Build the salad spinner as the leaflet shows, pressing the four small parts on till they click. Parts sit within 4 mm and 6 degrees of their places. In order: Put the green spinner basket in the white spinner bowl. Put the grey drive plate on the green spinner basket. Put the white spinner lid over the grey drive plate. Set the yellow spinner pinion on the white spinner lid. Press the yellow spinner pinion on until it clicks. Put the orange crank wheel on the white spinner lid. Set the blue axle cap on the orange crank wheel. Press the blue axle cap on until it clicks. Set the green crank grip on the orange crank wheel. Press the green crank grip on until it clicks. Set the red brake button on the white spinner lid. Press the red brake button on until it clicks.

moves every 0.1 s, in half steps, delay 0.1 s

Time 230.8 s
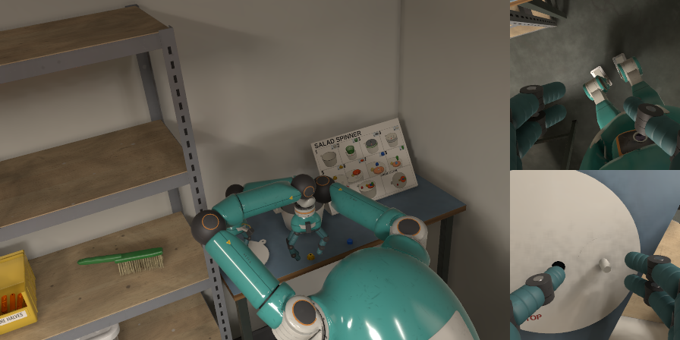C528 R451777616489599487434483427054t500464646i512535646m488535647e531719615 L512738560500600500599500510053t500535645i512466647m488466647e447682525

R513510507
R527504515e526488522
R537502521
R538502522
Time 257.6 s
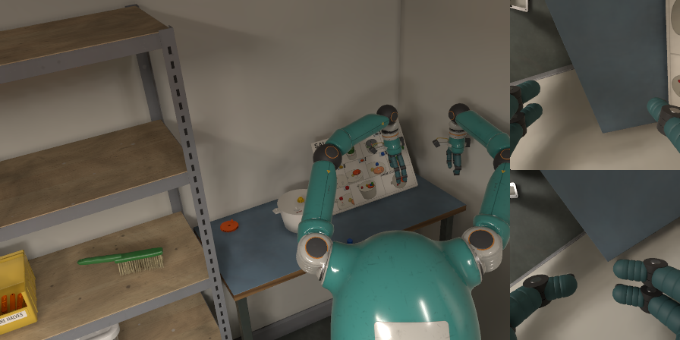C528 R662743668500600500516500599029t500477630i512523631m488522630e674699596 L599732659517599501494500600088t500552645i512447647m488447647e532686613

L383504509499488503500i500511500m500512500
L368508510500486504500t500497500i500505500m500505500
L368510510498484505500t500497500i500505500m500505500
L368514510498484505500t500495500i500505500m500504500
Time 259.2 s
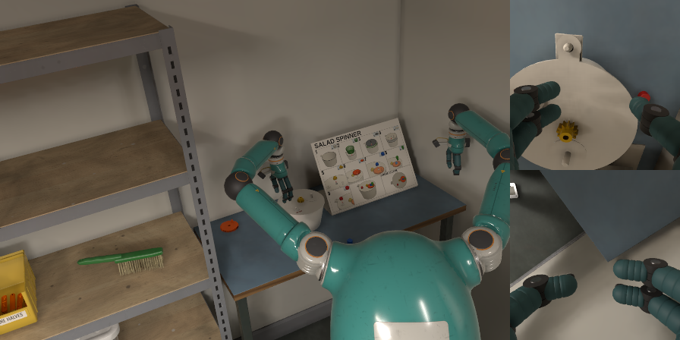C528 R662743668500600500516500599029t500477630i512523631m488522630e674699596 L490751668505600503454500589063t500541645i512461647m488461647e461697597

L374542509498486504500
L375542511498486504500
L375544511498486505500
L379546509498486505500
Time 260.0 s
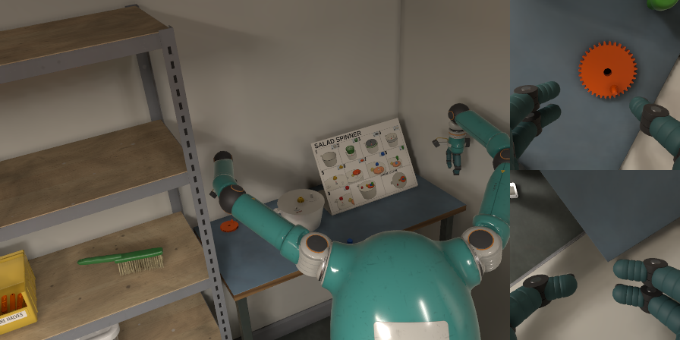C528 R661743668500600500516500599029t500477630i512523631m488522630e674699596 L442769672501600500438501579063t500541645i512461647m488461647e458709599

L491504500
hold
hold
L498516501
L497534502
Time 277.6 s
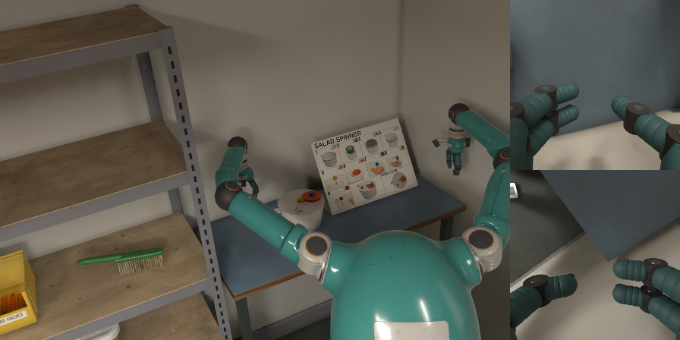C528 R661743668500600500516500599029t500477630i512523631m488522630e674699596 L454754668500600503402501481029t500524645i512478647m488478647e454702592

L379542502504434502500
L381542501504434502500
L382544502502432503500
L398538502502440503500
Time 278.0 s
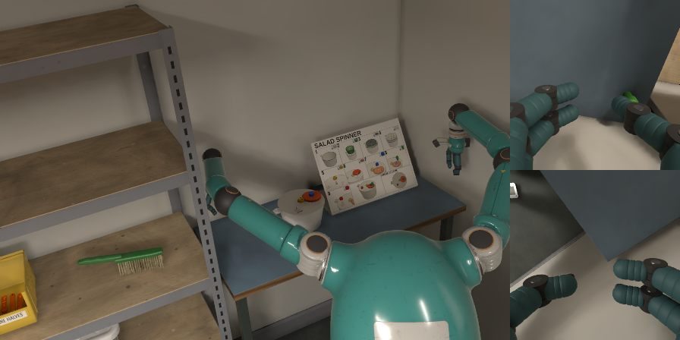C528 R661743668500600500516500599029t500477630i512523631m488522630e674699596 L428763668497600504423500436029t500524645i512478647m488478647e455708595

L423530502502454503500
L453518501502472503500
L480506502501488502500
L497500502
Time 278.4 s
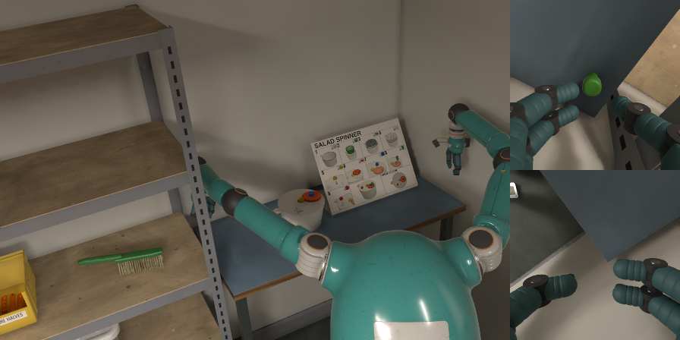C528 R662743668500600500516500599029t500477630i512523631m488522630e674699596 L416767668495600504440500420029t500524645i512478647m488478647e459715603

hold
hold
L501516502
L504530502
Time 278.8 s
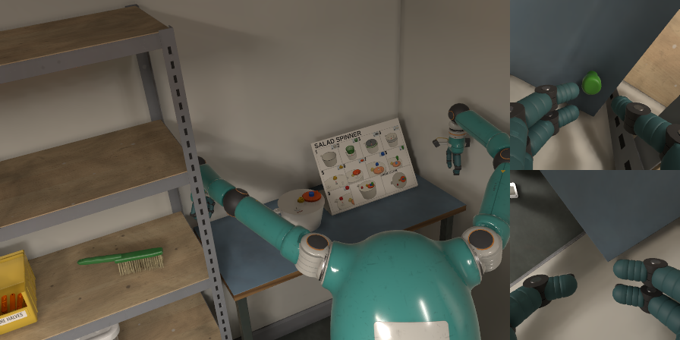C528 R662743668500600500516500599029t500477630i512523631m488522630e674699596 L417769668495600504440500420029t500524645i512478647m488478647e459715603

L504538502
L503538501
L502532499
L500520500t500496500i500504500m500505500
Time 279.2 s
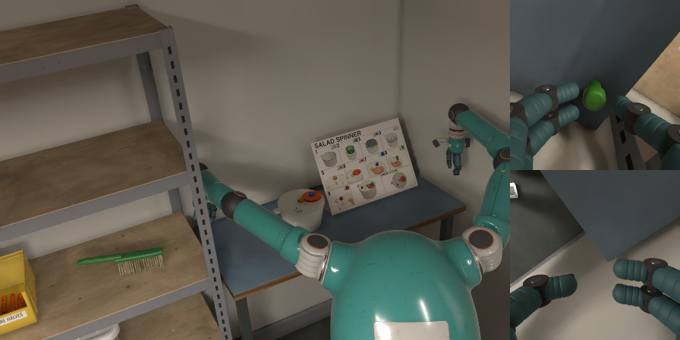C528 R661743668500600500516500599029t500477630i512523631m488522630e674699596 L417776669494600504440500420029t500524645i512478647m488478647e457717601

L500510500i500505500
Lt500496500i500505500m500506500
Lt500496500i500505500m500506500
Lt500496500i500505500m500506500
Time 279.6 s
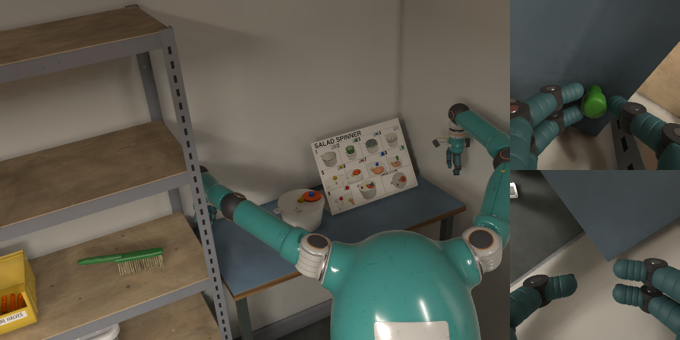C528 R662743668500600500516500599029t500477630i512523631m488522630e674699596 L417778669494600504440500420019t500519645i512483647m488484647e457717601

Lt500496500i500505500m500506500
Lt500501500i500505500m500501499
Li500505500m500500499
Li500505500
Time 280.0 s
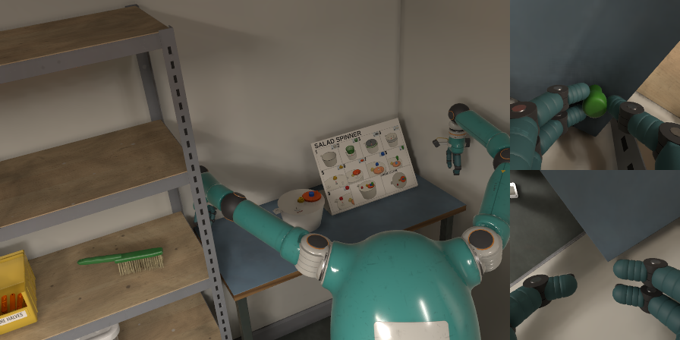C528 R662743668500600500516500599029t500477630i512523631m488522630e674699596 L417777669495600504440500420016t500520646i512488647m488485647e457717601

Lt500497499i500501499m500503499
Lt500493498i500502498m500506498
hold
L501498502t500493498i500504499
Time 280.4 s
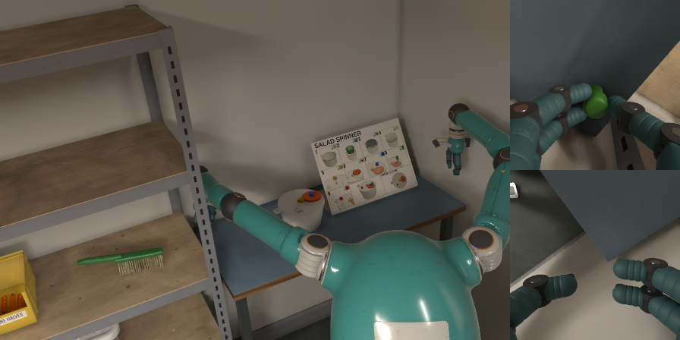C528 R662743668500600500516500599029t500477630i512523631m488522630e674699596 L417778669495600504440500420014t500518645i512489646m488486647e457717601

L507480501500504500500t500493497i500505498m500506498
L517458502500512500500t500492497m500507498
L540438502500528500500i500505498
L566424504500542500500t500493498e491446468
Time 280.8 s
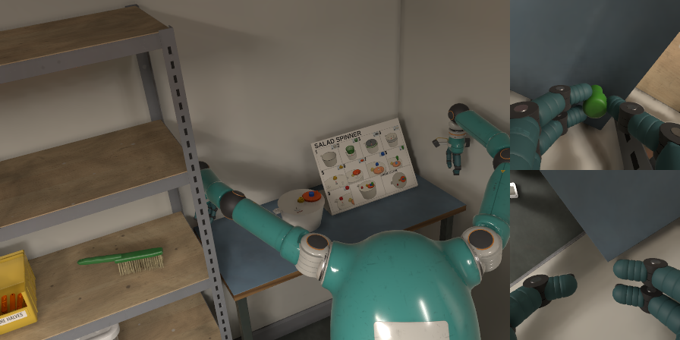C528 R661743668500600500516500599029t500477630i512523631m488522630e674699596 L422770669495600505432500427013t500518645i512489646m488486647e456713599

L585420505500552500500e493448467
L594422504500558500500e497456474
L601428505499562498500
L607434506499564498500
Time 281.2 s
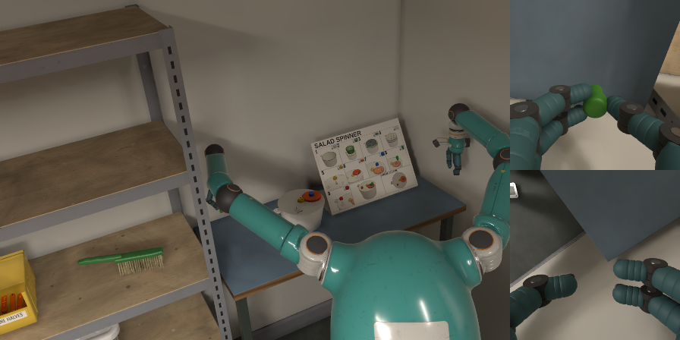C528 R662743668500600500516500599029t500477630i512523631m488522630e674699596 L441753670497600507408500461013t500518645i512489646m488486647e455703593

L610442507499564498500
L614448507499566498500
L616454506499566498500
L619460507500568500500
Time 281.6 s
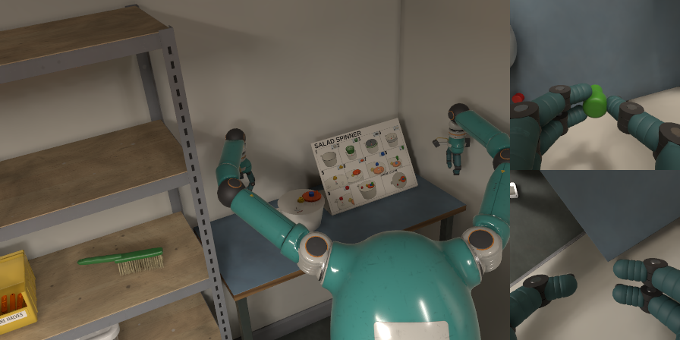C528 R661743668500600500516500599029t500477630i512523631m488522630e674699596 L466741671501600507400500509013t500518645i512489646m488486647e458698594

L619468507498568501500
L619472507497568499500e542478529
L617478508499570498500e544478530
L617482508499570498500e548484532
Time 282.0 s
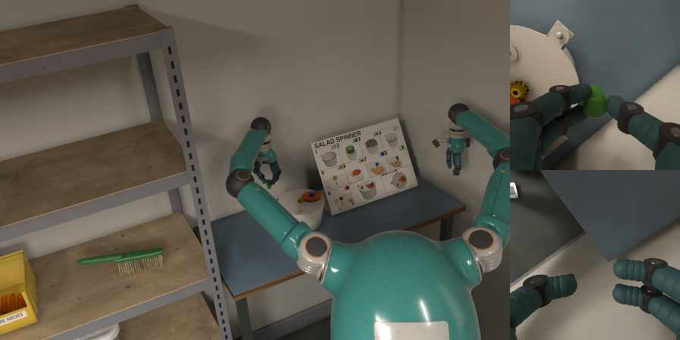C528 R662743668500600500516500599029t500477630i512523631m488522630e674699596 L491735672503600506418500557013t500518645i512489646m488486647e467694600

L612490508499568498500e551488533
L610496507499568498500
L604502505500570500500
L597508505500570500500
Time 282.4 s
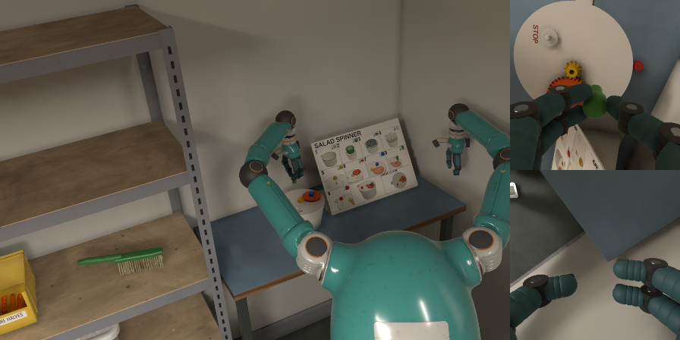C528 R662743668500600500516500599029t500477630i512523631m488522630e674699596 L515734674506600503457500590013t500518645i512489646m488486647e478692608

L584518506499568498500
L569524505499564498500
L546526504501552497500
L524522502502538499500
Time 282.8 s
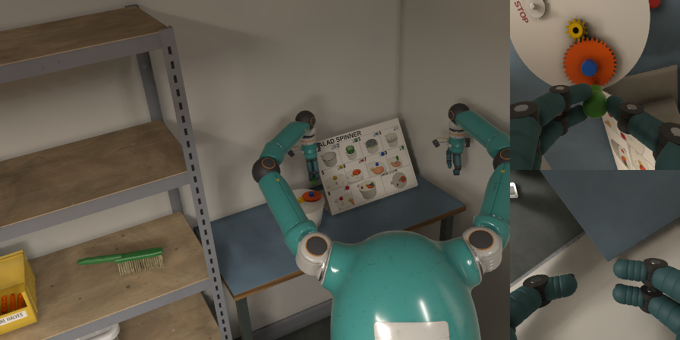C528 R662743668500600500516500599029t500477630i512523631m488522630e674699596 L530738675507600500501500600013t500518645i512489646m488486647e486694613

L509514500500520500500
hold
L500502500
hold
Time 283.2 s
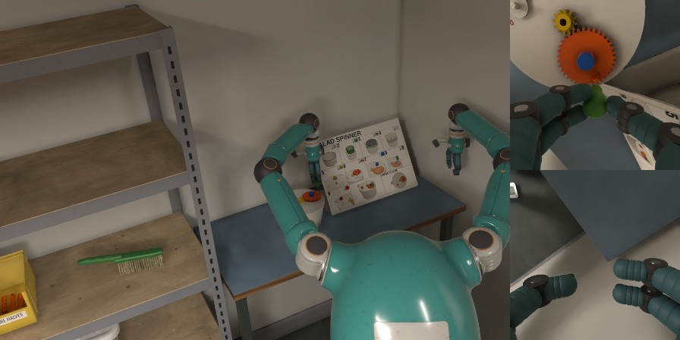C528 R662743668500600500516500599029t500477630i512523631m488522630e674699596 L531740675507600499510500599013t500518645i512489646m488486647e487695614

hold
hold
L497514499
L494528501
L494532501i500504499m500508497
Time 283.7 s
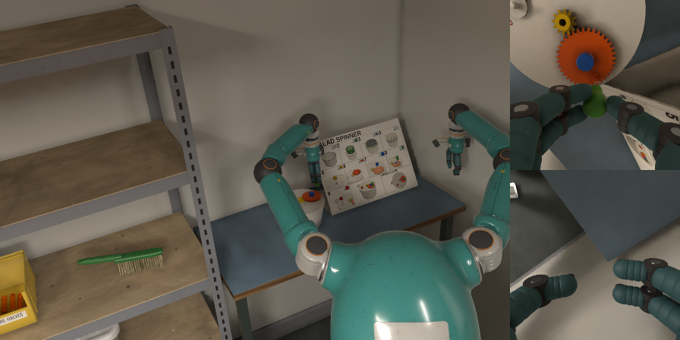C528 R662743668500600500516500599029t500477630i512523631m488522630e674699596 L531742674507600499510500599013t500518645i512489646m488486647e486697614

L498524501
L501520497e495502498
L499518498e496498498
L500510500
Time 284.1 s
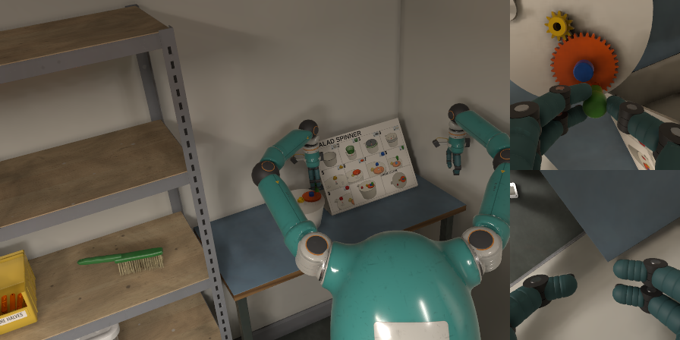C528 R662743668500600500516500599029t500477630i512523631m488522630e674699596 L530747675507600499510500599013t500518645i512489647m488486647e484697614

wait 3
Lt500496499i500502499m500504499
Lt500499500i500501500m500501500
Lt500501500i500498500m500498500
Lt500503500i500497500m500497500
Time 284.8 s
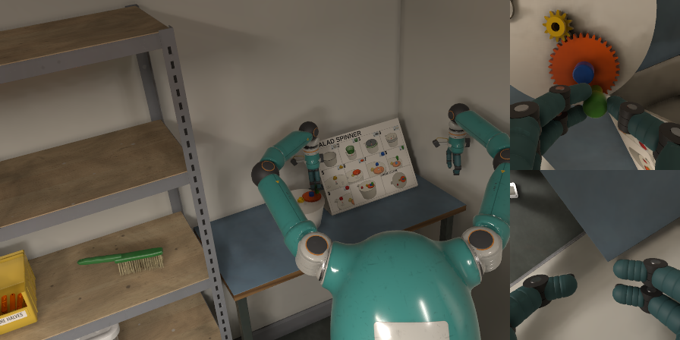C528 R662743668500600500516500599029t500477630i512523631m488522630e674699596 L530748675507600499510500599016t500519646i512488647m488485647e484697614

Lt500504500i500496500m500496500
Li500496500
Lt500501500i500494500m500496500
Lt500499500i500495500
Li500496500
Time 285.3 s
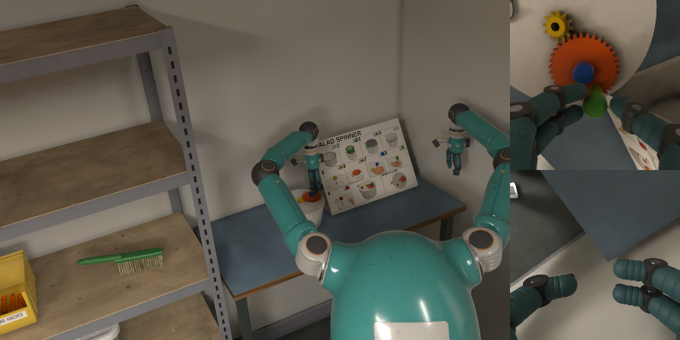C528 R662743668500600500516500599029t500477630i512523631m488522630e674699596 L530748675507600499510500599024t500522646i512483647m488481647e485697614

hold
L500492500
L500476500
L500470491
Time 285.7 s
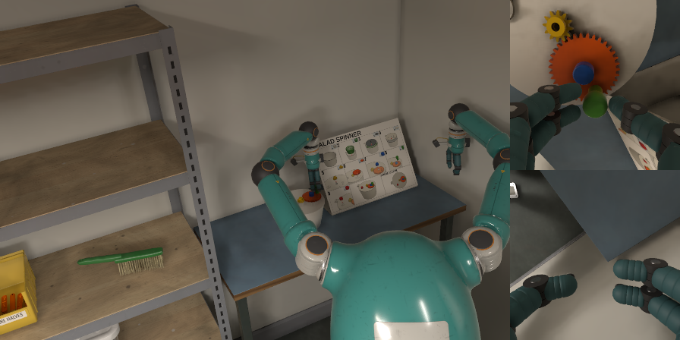C528 R661743668500600500516500599029t500477630i512523631m488522630e674699596 L530747675507600499510500599025t500521646i512480647m488479647e485697614

L501478477
L499494470
L499506478
L498512488
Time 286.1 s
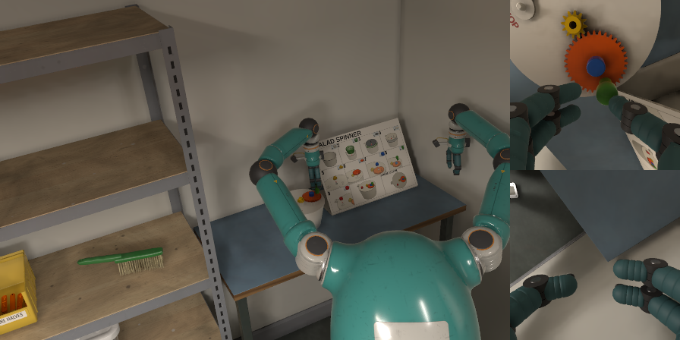C528 R661743668500600500516500599029t500477630i512523631m488522630e674699596 L530744670507600499510500600025t500521646i512480647m488479647e481695611

L500516496
L500522500
L500530500
L500532500
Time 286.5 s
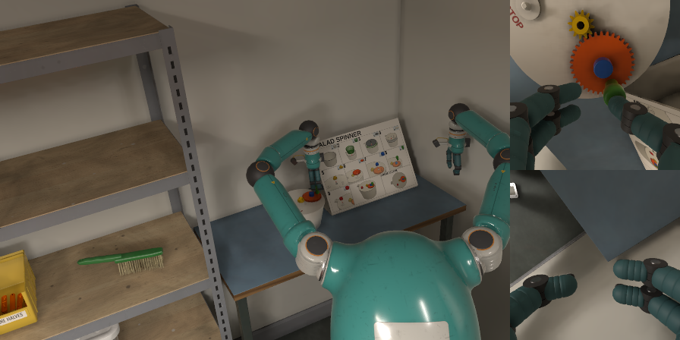C528 R662743668500600500516500599029t500477630i512523631m488522630e674699596 L530745669507600501510498599024t500520645i512480647m488479647e480696611

L499530498t500502501
hold
Lt500503502
hold
L498516497t500505503i500498500m500499500
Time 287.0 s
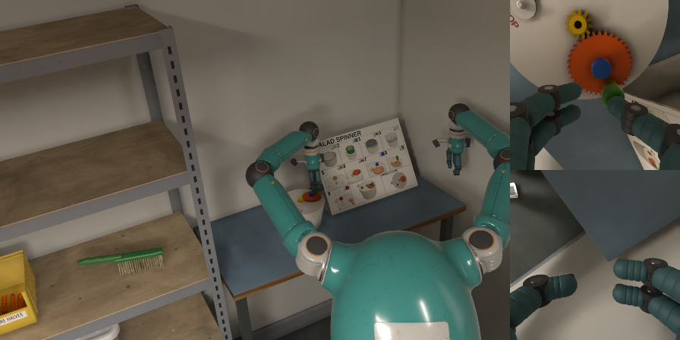C528 R662743668500600500516500599029t500477630i512523631m488522630e674699596 L530745670507600502510497599024t500520644i512480647m488479647e480696611

L498492497t500506503
L493474504494510501500
L485462513497528499500
L475464521498546501500t500499500
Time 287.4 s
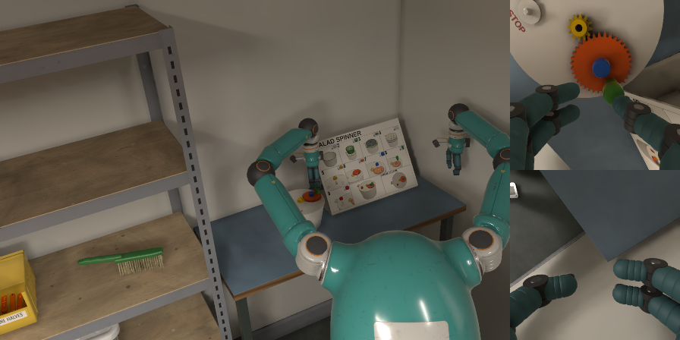C528 R662743668500600500516500599029t500477630i512523631m488522630e674699596 L529740670507600499519500598030t500526647i512478647m488478647e482695611

L467476530499560503500t500498499
L462490538499570503500
L460502539501574502500
L461510536502574503500
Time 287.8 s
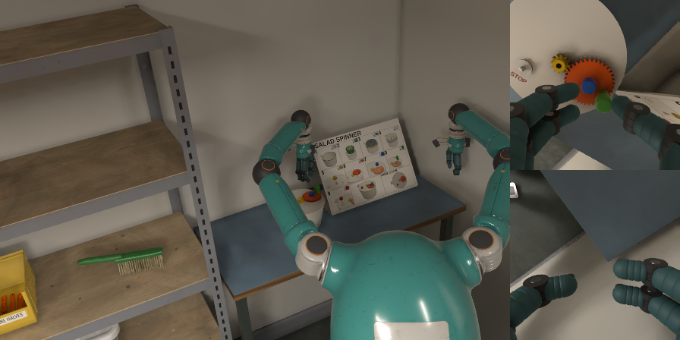C528 R662743668500600500516500599029t500477630i512523631m488522630e674699596 L521737678504600496563500578028t500524646i512478647m488478647e487697615

L461518536504574502500e517512513
L461526536503572501500
L461534536503570501500
L459548537503560501500
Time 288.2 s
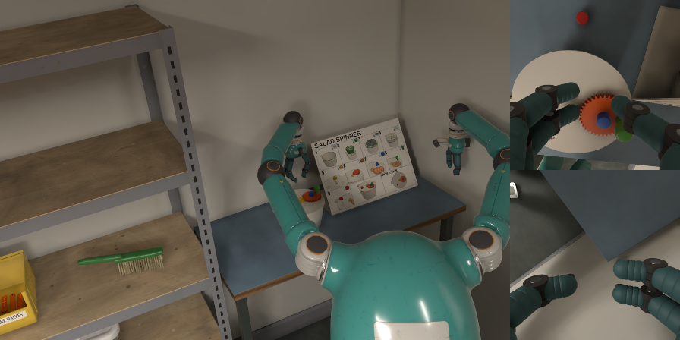C528 R662743668500600500516500599029t500477630i512523631m488522630e674699596 L512743685502600497593500536028t500523646i512478647m488478647e490701618

L456566541504544502500
L458586540504526502500
L459602537
L465600531503502501500
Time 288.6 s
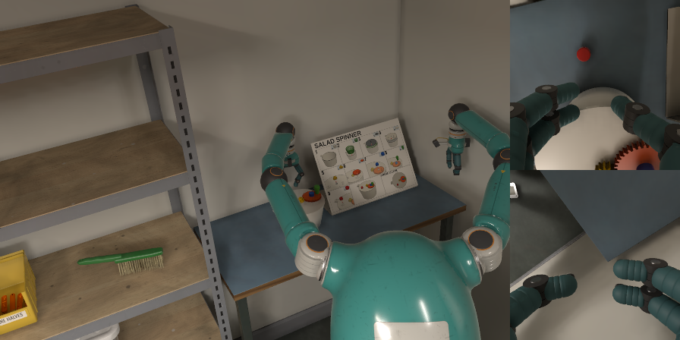C528 R662743668500600500516500599029t500477630i512523631m488522630e674699596 L503760694500600498599500515028t500523646i512478647m488478647e491711622

L478580522
L488550511
L496522505502500499500
L498504501
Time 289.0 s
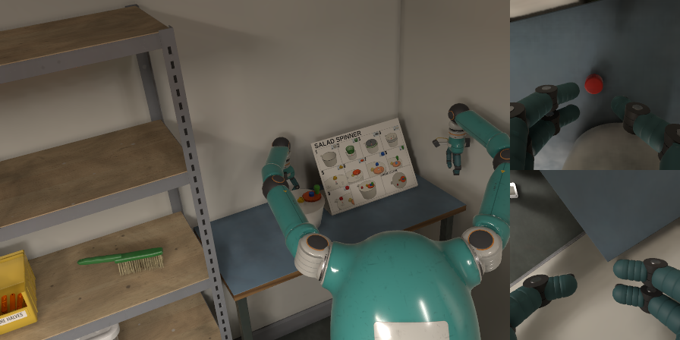C528 R662743668500600500516500599029t500477630i512523631m488522630e674699596 L500772697500600499599500515028t500523646i512478647m488478647e491718623

hold
hold
L500514500
L502530499
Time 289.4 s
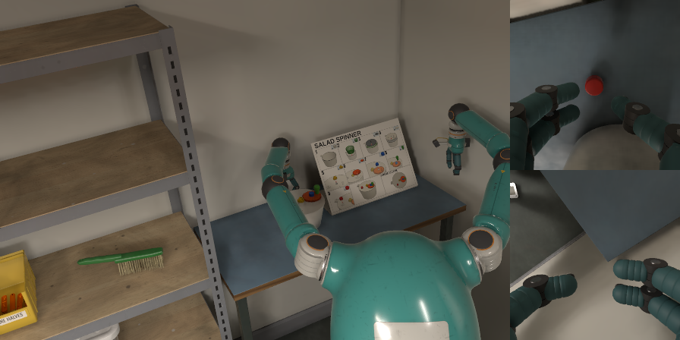C528 R662743668500600500516500599029t500477630i512523631m488522630e674699596 L500773697500600500599500514028t500523646i512478647m488478647e491718623

L500540500
L500540500
L501532502
L500520500t500495500i500505500m500505500
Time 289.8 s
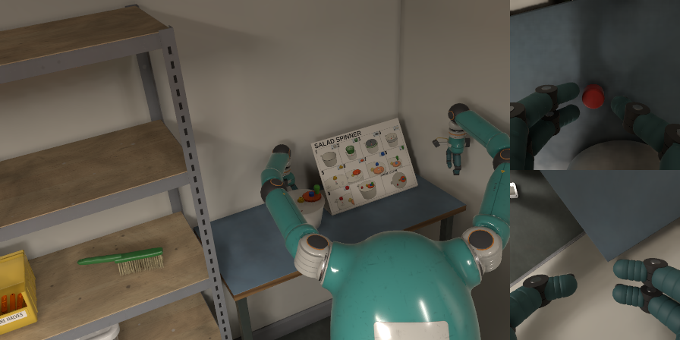C528 R661743668500600500516500599029t500477630i512523631m488522630e674699596 L500781697500600500599500515028t500523646i512478647m488478647e490722623

L500508500t500494500m500506500
L500504500i500505500m500506500
Lt500494500i500506500m500506500
Lt500494500i500505500m500506500
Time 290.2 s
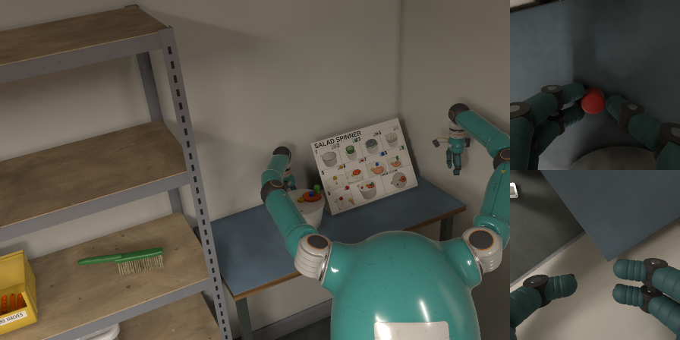C528 R662743668500600500516500599029t500477630i512523631m488522630e674699596 L500782697500600500599500515017t500518646i512483647m488484647e490722623

Lt500494500i500506500m500506500
Lt500497499i500502499m500503499
L497506499t500493496i500505497m500505497
Lt500489495i500508496m500508496
Lt500488495i500509497
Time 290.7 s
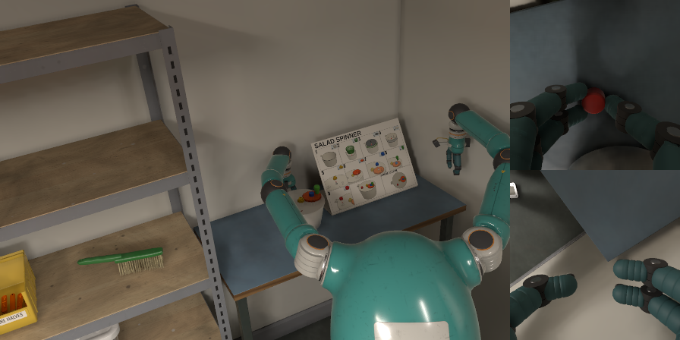C528 R662743668500600500516500599029t500477630i512523631m488522630e674699596 L500782697501600500599499514014t500516646i512485647m488487647e490722623

L496500498i500508497m500508497
L490482494
L482458489
L465432474
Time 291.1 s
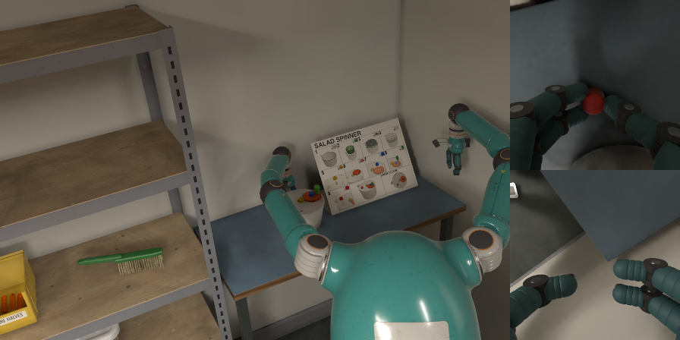C528 R661743668500600500516500599029t500477630i512523631m488522630e674699596 L499779696500600500599500515012t500516645i512486646m488487646e487720622

L444416458
L432408444e427442447
L433408434
L439410424
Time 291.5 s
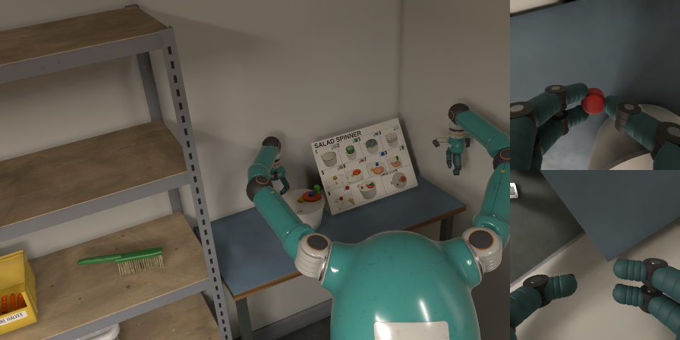C528 R661743668500600500516500599029t500477630i512523631m488522630e674699596 L487761687500600500599500515012t500516645i512486646m488487646e472708611

L450412420
L478422416498498501500
L513436417
L558456424
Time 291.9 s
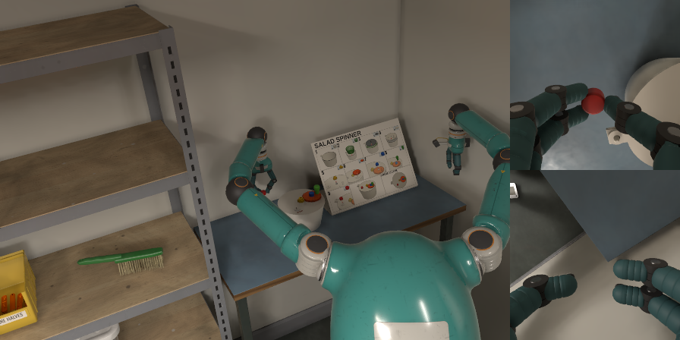C528 R661743668500600500516500599029t500477630i512523631m488522630e674699596 L479744669500600500599500515012t500516645i512486646m488487646e459702598

L594476435
L614500449499498498500e507484501
L616518465
L590532477
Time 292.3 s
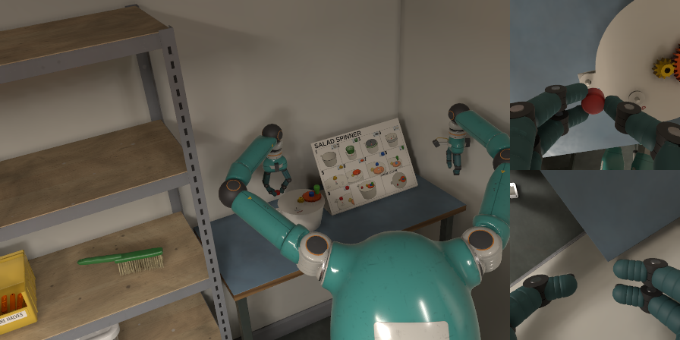C528 R662743668500600500516500599029t500477630i512523631m488522630e674699596 L499740656500600501599500516012t500516645i512486646m488487646e459699596

L558536488
L528524496
L509510500
hold
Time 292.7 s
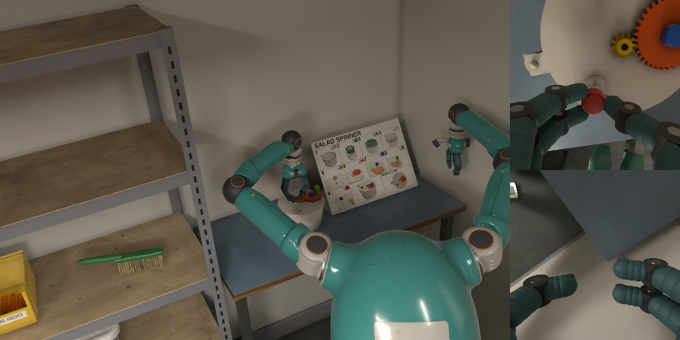C528 R661743668500600500516500599029t500477630i512523631m488522630e674699596 L510746654500600500599500516012t500516645i512486646m488487646e461700599

L500500500
L500502500
L500516500
L499530498
L499534498
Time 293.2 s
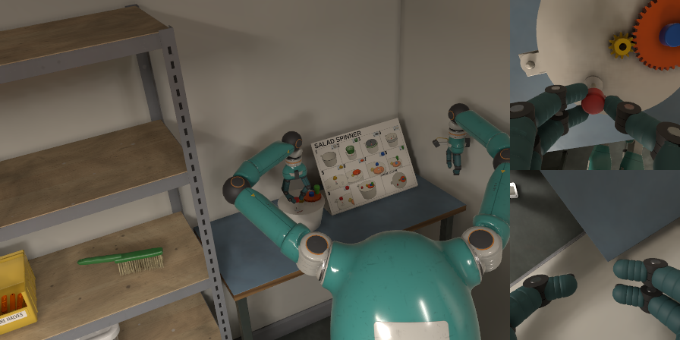C528 R662743668500600500516500599029t500477630i512523631m488522630e674699596 L510748654500600500599500516012t500516645i512486646m488487646e460701599

L500526500
L500520500
L500518500
hold
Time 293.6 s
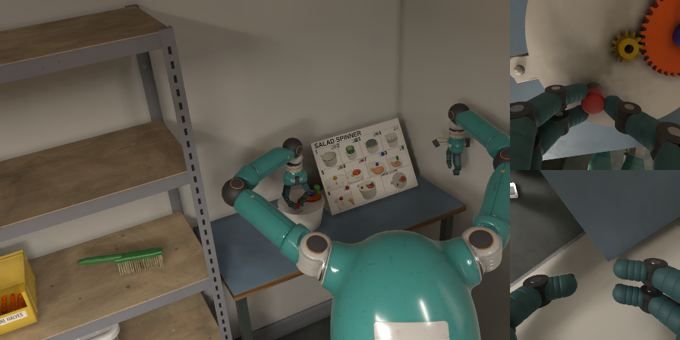C528 R662743668500600500516500599029t500477630i512523631m488522630e674699596 L510754653500600500599500516012t500516645i512486646m488487646e460703599

hold
hold
Lt500494498i500504499m500504499
Lt500499500i500501500m500501500
Lt500502500i500499500m500499500
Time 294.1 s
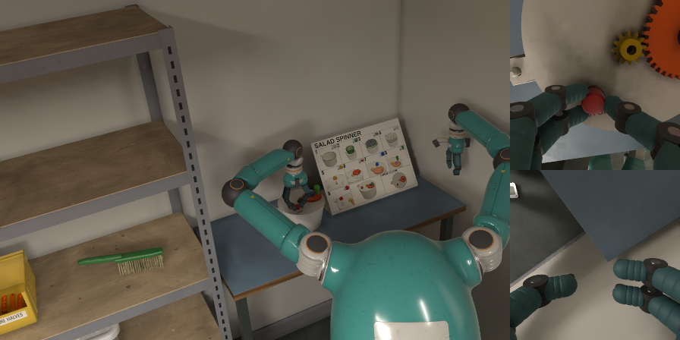C528 R662743668500600500516500599029t500477630i512523631m488522630e674699596 L510755653500600500599500516013t500516645i512485647m488487647e460703599

Lt500503500i500497500m500497500
Lt500503499i500496499m500496499
Lt500503500i500496500
Lt500502500m500496500
